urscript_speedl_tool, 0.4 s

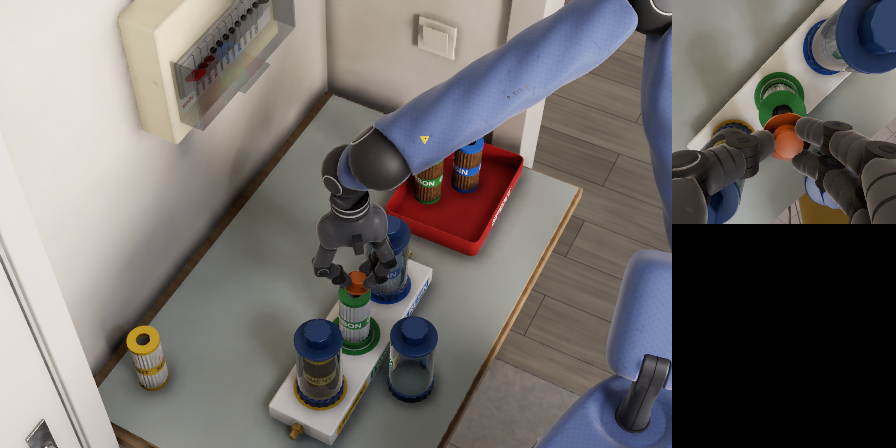R 13 1381 1023, 5 100 2, 97 -5 22, 15, tips 0 -19 176, 15 19 178, -15 18 178. Camera 2472, -1 77 63, 100 1 0

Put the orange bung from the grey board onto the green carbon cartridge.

speedl(in_tool([0.022, -0.009, 0.068, 0.00, 0.00, 0.00]), a=5)
rq_move(255)
set_thumb([0.000, 0.000, 0.000])
set_index([0.000, 0.000, 0.000])
set_middle([0.000, 0.000, 0.000])
